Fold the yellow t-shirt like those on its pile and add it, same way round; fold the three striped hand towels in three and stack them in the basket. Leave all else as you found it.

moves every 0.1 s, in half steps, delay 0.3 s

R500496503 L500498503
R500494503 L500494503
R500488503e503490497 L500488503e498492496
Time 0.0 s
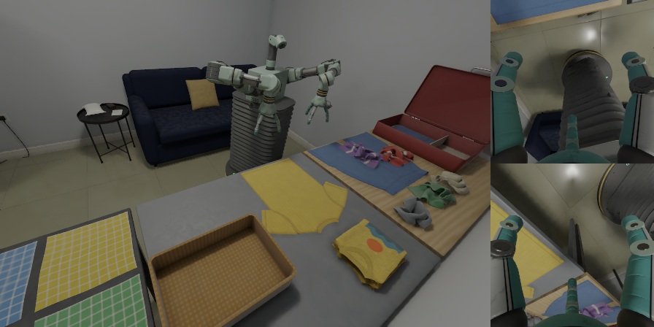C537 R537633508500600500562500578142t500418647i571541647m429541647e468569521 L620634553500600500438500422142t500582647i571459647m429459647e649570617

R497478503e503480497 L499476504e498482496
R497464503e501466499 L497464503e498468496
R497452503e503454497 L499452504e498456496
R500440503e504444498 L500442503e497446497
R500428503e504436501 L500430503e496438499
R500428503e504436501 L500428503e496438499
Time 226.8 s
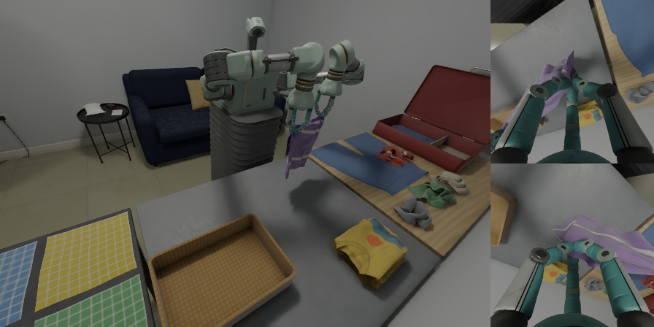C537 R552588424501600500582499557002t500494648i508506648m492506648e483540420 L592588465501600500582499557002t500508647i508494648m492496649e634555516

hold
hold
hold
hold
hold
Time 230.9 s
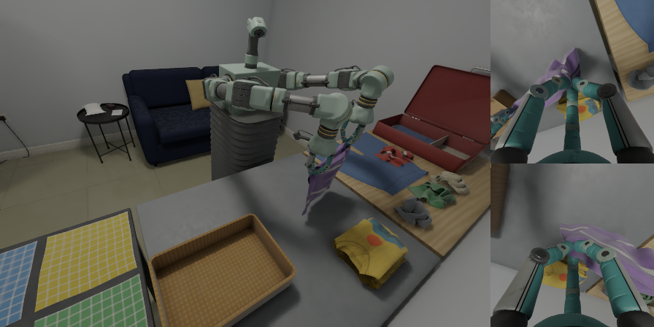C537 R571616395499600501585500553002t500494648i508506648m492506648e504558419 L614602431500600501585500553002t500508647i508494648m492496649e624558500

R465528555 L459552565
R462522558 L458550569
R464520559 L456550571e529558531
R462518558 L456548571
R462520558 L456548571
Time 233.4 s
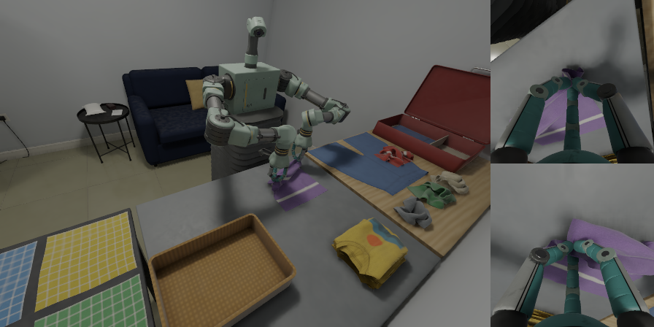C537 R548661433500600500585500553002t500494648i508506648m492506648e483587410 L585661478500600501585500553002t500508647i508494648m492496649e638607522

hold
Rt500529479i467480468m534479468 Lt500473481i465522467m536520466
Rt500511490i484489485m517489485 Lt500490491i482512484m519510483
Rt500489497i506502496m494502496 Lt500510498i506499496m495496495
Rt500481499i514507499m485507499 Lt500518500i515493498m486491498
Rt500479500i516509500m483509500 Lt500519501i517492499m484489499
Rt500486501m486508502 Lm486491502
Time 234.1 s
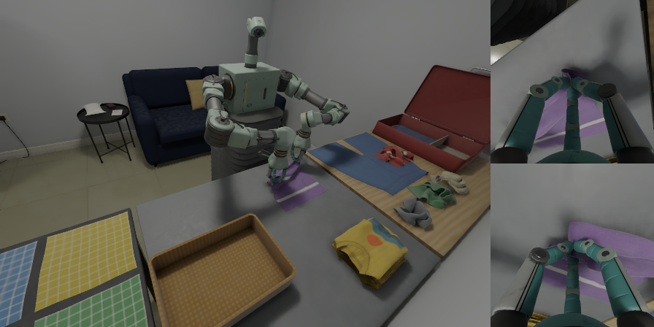C537 R548663434500600500585500553002t500493647i508506648m492506648e483589410 L584662479500600500585500553002t500508647i508494648m492496649e638608523

Rt500496501i505503501m495503501 Lt500504500i505497501m494497501
Lt500499500m499500501
hold
Rt500501500
Rm501500500
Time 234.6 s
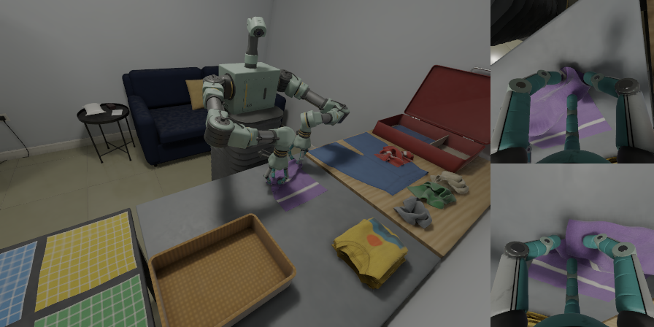C537 R548663434500600500585500553039t500472646i524514646m476514646e483589410 L584662479500600501585500553039t500528646i524486646m477486646e638608523

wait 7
R499490501 L499490501
R499476501 L499476501
R499460501 L499462501
R499452501 L499452501
R499448501 L499450501
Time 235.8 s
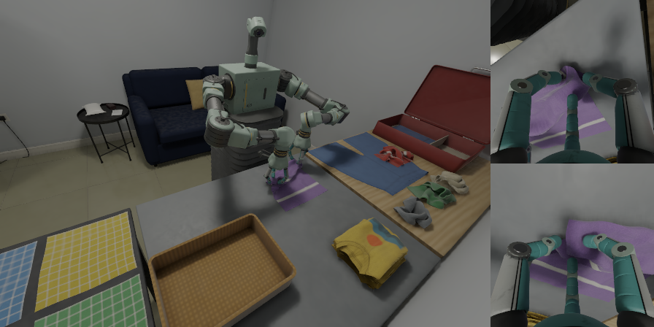C537 R548662434500600500585500553037t500474647i523513647m477513646e483589410 L584662479500600501585500553036t500526646i523487647m477487647e638608523

R499448501 L499450501
R499456501 L497456500
hold
R499484501
hold
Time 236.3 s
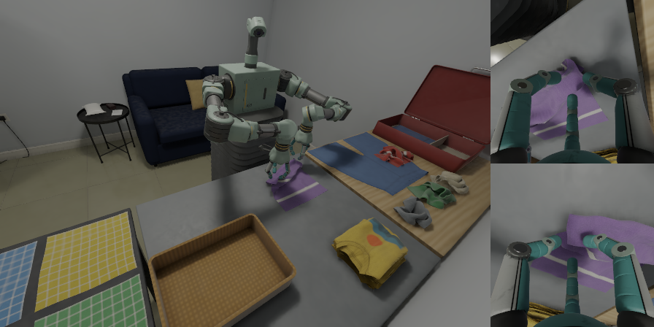C537 R548654434500600500585500553037t500474647i523513647m477513646e483584409 L584654479500600500585500553036t500526646i523487647m477487647e639604521

hold
hold
hold
R504496490500486500500 L508494485499514499500
R509492478500472500500 L517492469497530500500
R514490467500458500500 L523490453499542501500
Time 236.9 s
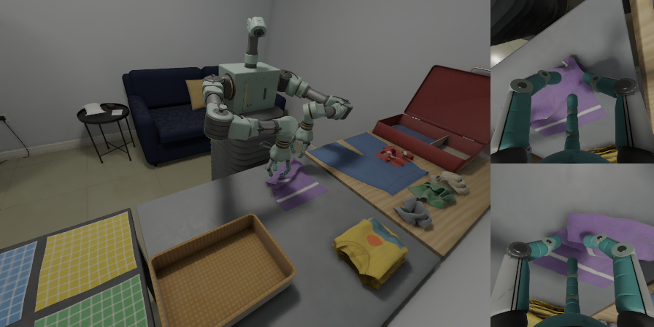C537 R548651434500600500585500553037t500474647i523513647m477513646e483581409 L584651478500600500585500553036t500526646i523487647m477487647e639602520

R516490464500452500500 L526490446499548501500
R517490462500450500500 L526490443500550500500
R517490462500450500500 L528488444499550499500
R517488462499450499500 L528488444499550499500
R517488462499450499500 L528488444499550499500
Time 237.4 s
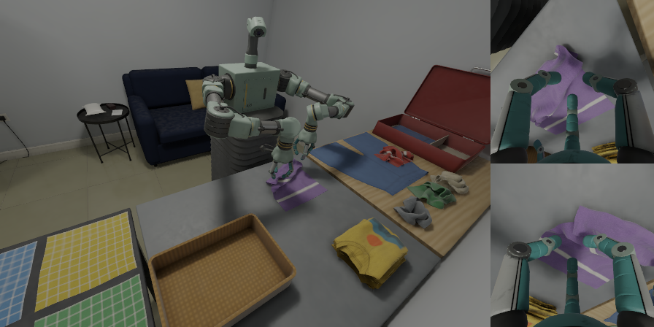C537 R550650429500600500572500569037t500474647i523513647m477513646e483579409 L587650472500600500594500534036t500526646i523487647m477487647e639599519

R517488462499450499500 L525490445500548500500
R517488462500452500500 L526488443500550500500
R519488461500452500500 L525488445500548500500
R517492462500450500500 L528490444499550501500
R516500464500450500500 L526498446497550500500
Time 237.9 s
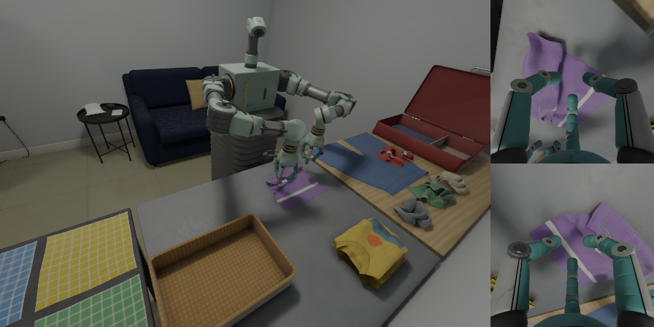C537 R553649421500600500546500589037t500474647i523513647m477513646e485576410 L593648461500600500600500502036t500526646i523487647m477487647e638593515

R516508466500450500500 L527508449497550500500
R516516466500450500500 L527516449499550499500
R516520466499450499500 L527520449500550500500
R514522467499450499500 L527522449500550500500
R515522468500450500500 L525522447500550500500
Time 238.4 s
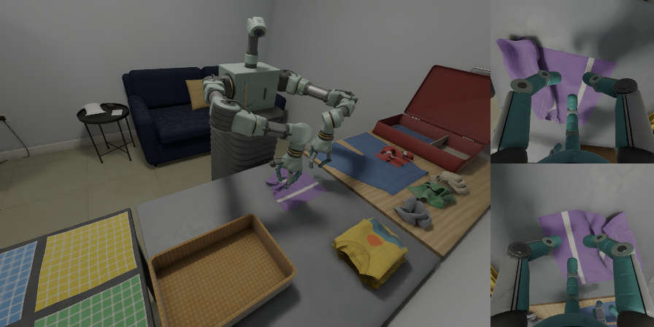C537 R557648414500600500516500599037t500474647i523513647m477513646e488574411 L598648450499600500595501470036t500526646i523487647m477487647e636588511

R514522467500450500500 L524522449499548499500
R515522468500450500500 L525522447499548499500
R515522468500452500500 L527522449499548499500
R515522468499450499500 L527522449499550499500
R515522465499450499500 L527520449499550499500
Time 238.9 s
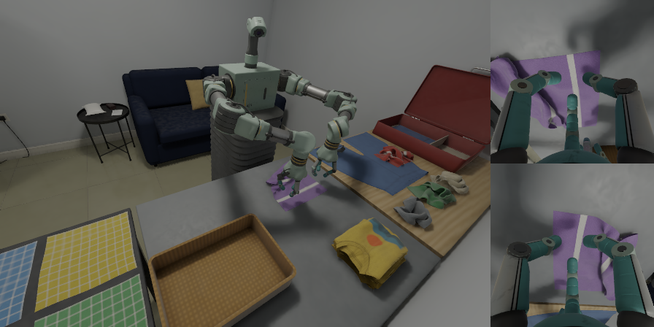C537 R560653407500600500483499598037t500474647i523513647m477513646e491576411 L603653440499600500581501441036t500526646i523487647m477487647e632588505

R514520469499452499500 L524520452499548499500
R510514477500466500500 L518514465500536500500
R505508488500480500500
L502502494
hold
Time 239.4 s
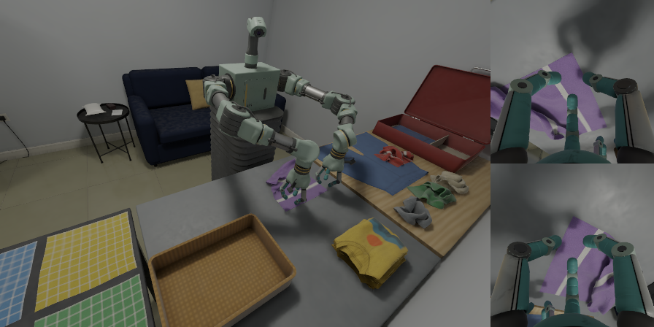C537 R563658401500600500452500588037t500474647i523513647m477513646e496579413 L608658430500600500558500419036t500526646i523487647m477487647e627588498

hold
hold
R500508500 L499510501
R500522500 L499522499
R501532499 L499534499499500499500
R501538499499500499500 L497538497
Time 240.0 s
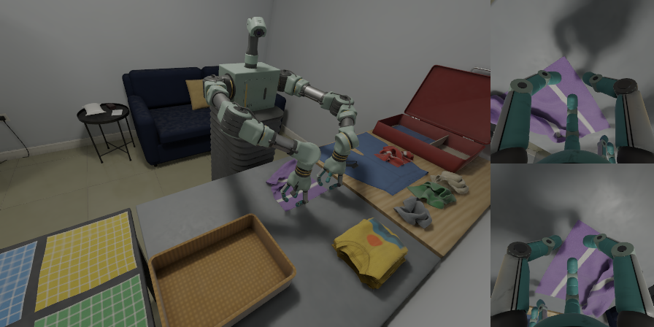C537 R564659400500600500447500585037t500474647i523513647m477513646e497579413 L609658428499600501553501415036t500526646i523487647m477487647e625588496

R501540499 L496540499
R500538497 L496538499
R499526499 L497528500
hold
R499504501
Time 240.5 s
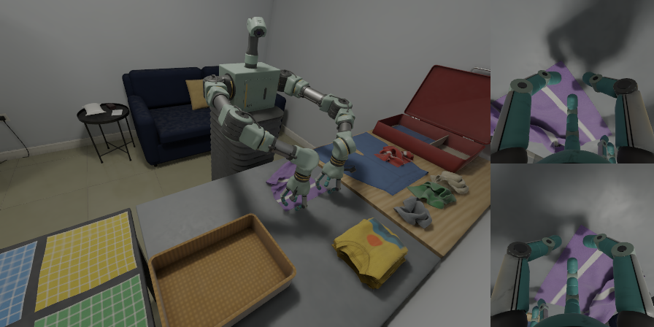C537 R564665399500600500447500585037t500474647i523513647m477513646e498583413 L609665427500600500553500415036t500526646i523487647m477487647e624592496

hold
hold
hold
hold
hold
L500496503
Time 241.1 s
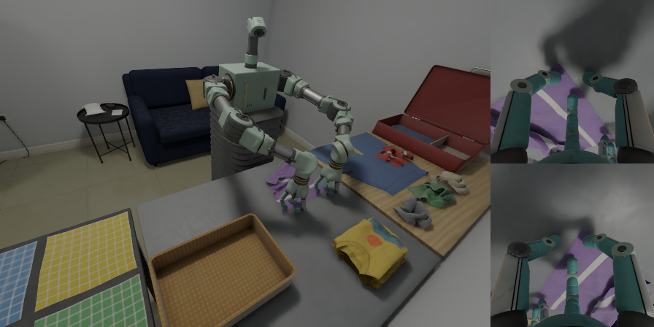C537 R564668399500600500447500585037t500474647i523513647m477513646e499586414 L609668427500600500553500415036t500526646i523487647m477487647e623595495

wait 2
R497498503 L500498503
R497500503 L499500501
R497504503 L499504501
R499506501 L499506501
R499506501 L499506501
R499506501 L500506503
R497506503 L499506504
R497508503 L499506504
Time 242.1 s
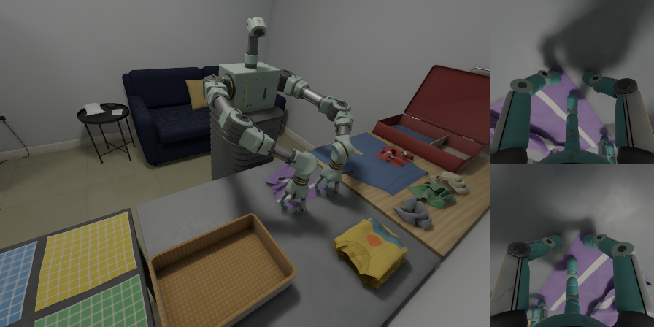C537 R564669399500600500447500585037t500474647i523513647m477513646e499586414 L609669427500600500553500415036t500526646i523487647m477487647e623595495

Ri499500500 L499508504
Li499500500
hold
Lm500499500
Rm500500501
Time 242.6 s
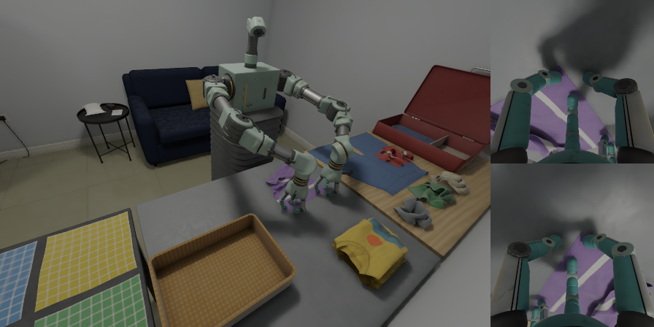C537 R564670399500600500447501585036t500474647i523513646m478513646e499587414 L609670427500600500553500415036t500526646i523487646m477488646e623596495

L500506503
Ri500500501 Li499500501m501499501
R500506503t500505500i496498501m504498501 L499506501t500496501i496502501m504501501
R502506504m504498500 L497506500t500496500
R503506505t500505500i496498500m504497500 L494506500t500495500i496502500m504502500
R503506505t500505500i495497500m505497500 L493506499t500494500i495503500m505503500
R503504505t500505500 L493506499
R506504505t500505500i496498500m504497500 L493506499t500495500i496502500m504503500
R506504505t500505500i496498500m504497500 L493504499t500495500i496502500m504503500
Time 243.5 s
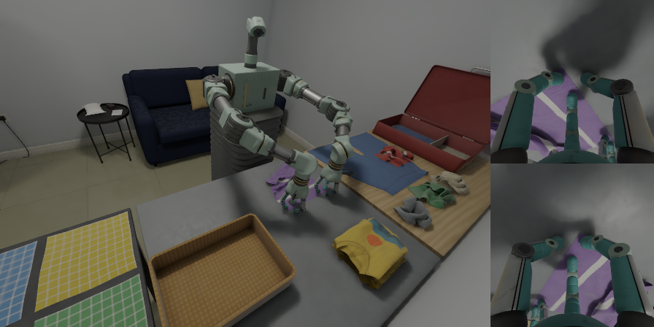C537 R565670399500600500447500585028t500478647i519511647m480512647e499587414 L609670427500600500553500415029t500522647i519489647m480488647e622596495

R506504505t500505500i496498500m504497500 L493504499t500495500i496502500m504503500
R505504507t500505500i496498500m504497500 L493504499t500495500
R505504507t500505500i496498500m504497500 L493504499t500495500i496502501m503503501
R506504505t500505500i496498500m504497500 L493504499t500495500m503502501
R506504505t500506499i496498500 L491504498t500495500i496502501m503503501
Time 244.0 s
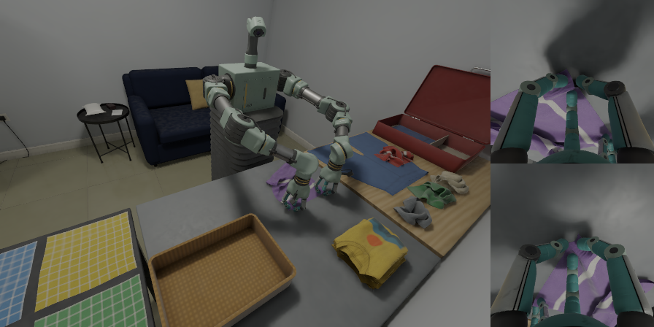C537 R566670400500600500447500585015t500486647i514508646m486509646e500587414 L607670426500600500553500415015t500514647i513493646m486491646e622596494

Rt500506500i496498500m504497500 Lt500494499i495502500m504503500
Rt500505500i496498500 Lt500494499i495503500m504503500
Rt500506500i499500500m504497500 Lt500493499i499500500m504504500
Rt500502499m505497500 Lt500497498i498501499m501502499
Rm506497499 Lt500485492i483509490m515510490
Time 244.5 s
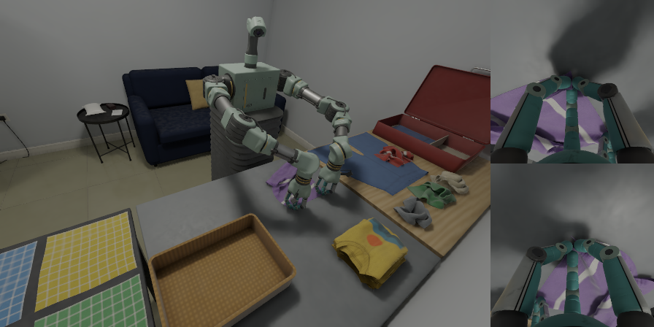C537 R567670400500600500447500585005t500492647i510506647m490506646e502587415 L606669425500600500553500415004t500509648i509495647m491494647e621596493

Rt500508495i491494495m508495495 Lt500474483i470517477m528518477
Rt500520489i477486485m521487484 Lt500467476i463521465m536523466
Rt500529480i466480471m531481470
Rt500531477i463478466m534481466 L497506503500498500500
hold
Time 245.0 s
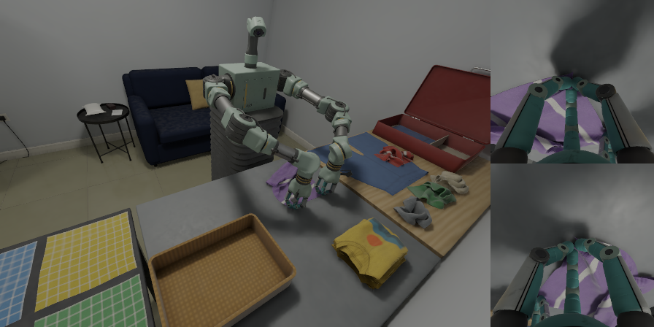C537 R568669401501600500447500585002t500494647i511506648m493505648e502587415 L606670425500600500553500415001t500507648i507495647m492493647e621596493

hold
Rm532480468 L499504504500500500500
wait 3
R496502502 L499502504
R496490502e506494502 L499490504e496492496
R496472502e506476502 L499472504e496474496
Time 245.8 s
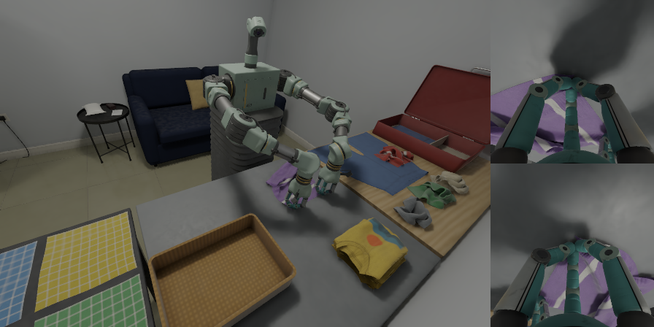C537 R568669400501600500447501585000t500497646i510507647m495504646e502587415 L606670425500600499553499415000t500506647i507496647m494494646e621596493

R497450503e506456502 L497448503m534521467e496454496
R497432503e506442502 L497430503e496440496
R496424504e506436502 L497424503e496436496
R496428504e506438502 L499428504e494436495
R497430503e507438504 L499430501e494436495
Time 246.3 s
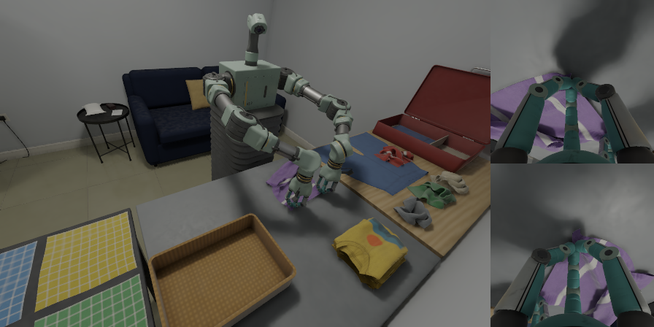C537 R567665400500600500447500585000t500497646i510507647m495505646e502584415 L606666425500600500553500415000t500506647i507496647m494494646e621593493

R499436501e509444505 L499436501e494440495
R499442501e509448505 L499442501e493444493
R500454503e510458506 L499454501e491454495
hold
hold
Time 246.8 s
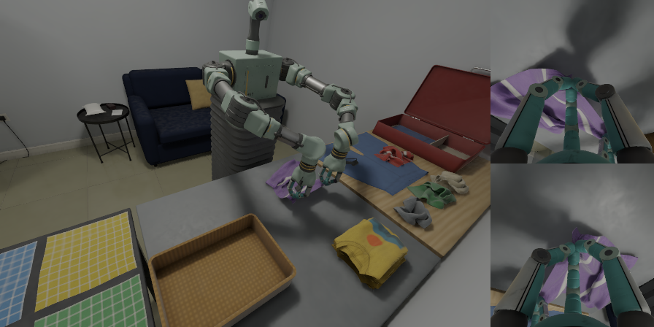C537 R567652400500600500447500585000t500497646i510507647m495505646e501571415 L606652425500600499553500415000t500506647i507496647m494494646e621580493

L499494504
hold
hold
hold
R497494503 L497496503
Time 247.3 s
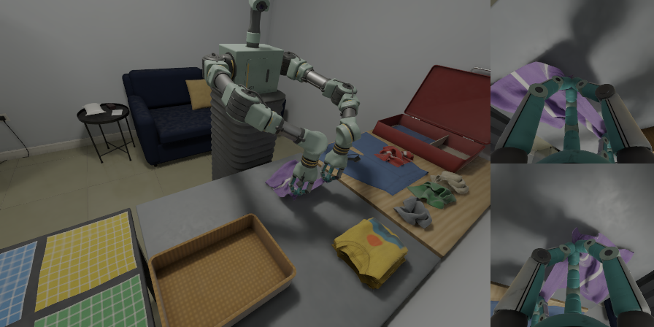C537 R567648401500600500447500585000t500497646i510507647m495505646e502565415 L606648425500600500553500415000t500506647i507496647m494494646e621574493

R497488503 L497490503
R496460502 L499462501
R496430502 L500430503
R496404502 L500404503
R497392503 L500392503
R497388503 L499390504
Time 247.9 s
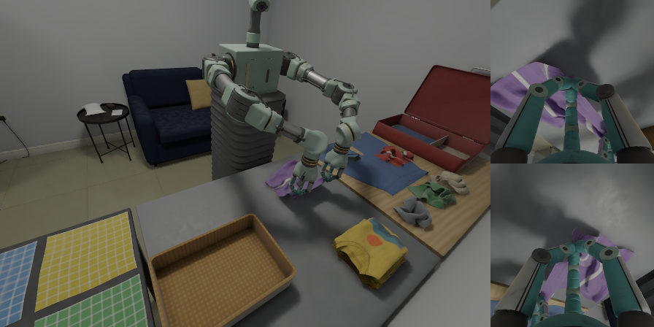C537 R567647400500600500447500585000t500497646i510507647m495505646e501565415 L606647425500600500553500415000t500506647i507496647m494494646e621573493

R497388503 L500388503
R496390502 L500390503
R496390502 L500390503
R496390502 L500390503
R497388503 L500388503
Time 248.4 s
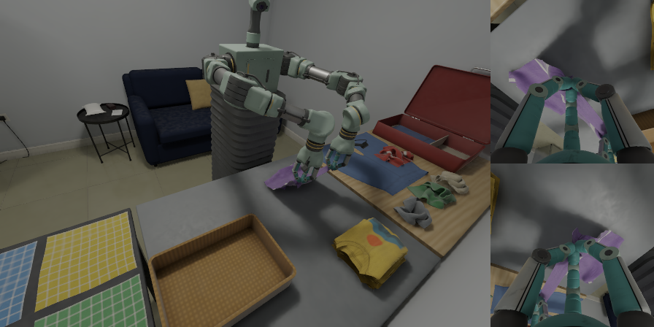C537 R567628400500600500447501585000t500497646i510507647m495505646e499552414 L606629425500600499553499415000t500506647i507496647m494494646e623561494

R497388503 L502388504
R497388503 L500388503
R496390502 L502390504
R496390502 L500390503
R496390502 L500390503
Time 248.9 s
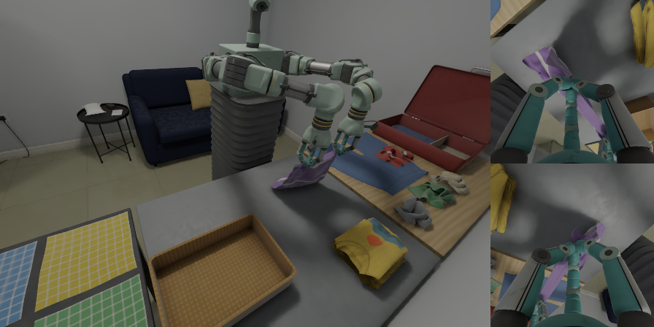C537 R567608400501600500447501585000t500497646i510507647m495505646e498540415 L607608425500600499553499415000t500506647i507496647m494494646e623548495

R497390503 L500390503
R496390502 L499390504
R496390502 L500390506
R496388502 L500390506
R496388502 L500390503
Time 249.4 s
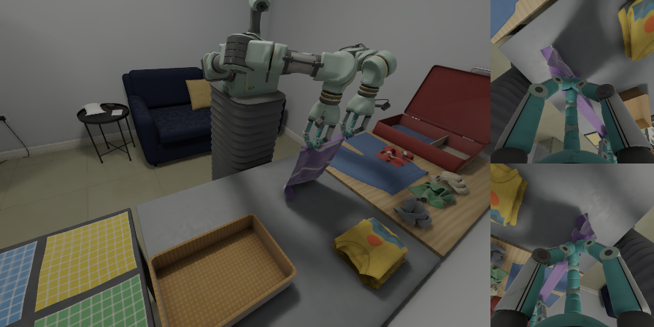C537 R567587400500600500447500585000t500497646i510507647m495505646e498527419 L607588425500600499553500415000t500506647i507496647m493495646e620534495

R497388503 L500390503
R496398502 L500396503
R497426503 L499424504
hold
R497482503 L500482506
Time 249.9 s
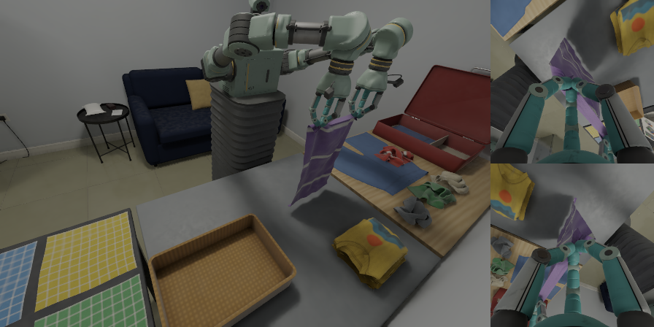C537 R566567400501600500447500585000t500497646i510507647m495505646e500516426 L607567425500600500553500415000t500506647i507496647m493495646e613522495

hold
hold
L499500504
R495500503499500501500
hold
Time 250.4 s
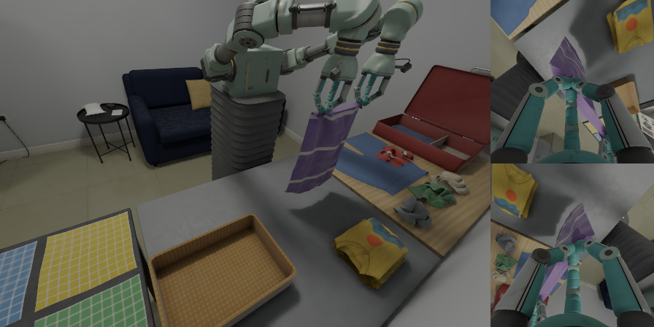C537 R567557400501600500447500585000t500497646i510507647m495505646e503512430 L607558425500600499553500415000t500506647i507496647m493495646e608516495

hold
hold
hold
hold
hold
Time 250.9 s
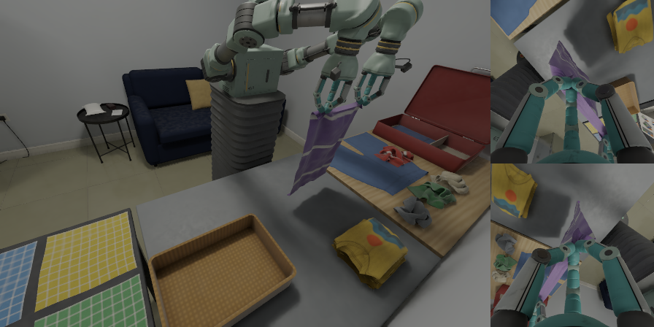C537 R566557400500600500447500585000t500497646i510507647m495505646e503512430 L607557425500600499553500415000t500506647i507496647m493495646e608516495

hold
hold
hold
hold
hold
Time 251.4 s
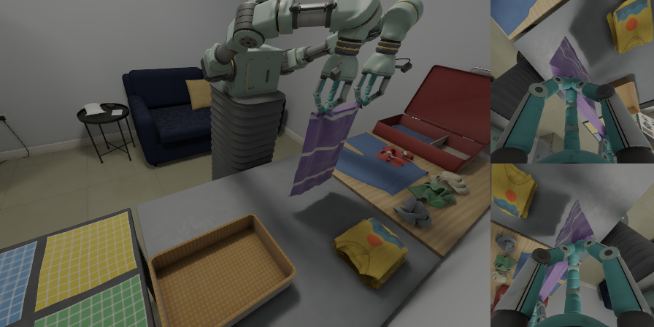C537 R566557400500600500447500585000t500497646i510507647m495505646e503512430 L607557425500600499553500415000t500506647i507496647m493495646e608516495

hold
hold
hold
hold
hold
